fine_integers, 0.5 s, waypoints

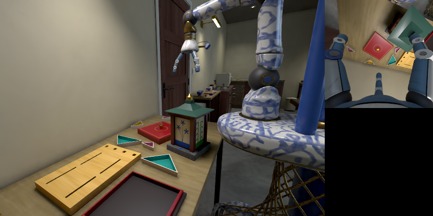R 395 -3 382, 0 0 -100, 20 98 0, 142, tips 0 -82 146, 71 41 147, -71 41 146. Base. Camera 126 775 364, 48 -84 -23, -87 -49 -3
39493,-308,38239,-3226,-31231,-54,14210,0,-8232,14626,7054,4054,14661,-7062,4095,14644,0,0,0

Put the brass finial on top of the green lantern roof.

40838,-3912,38239,-4685,-31086,-6,14210,0,-8190,14685,7098,4090,14623,-7146,4114,14598,5,0,0
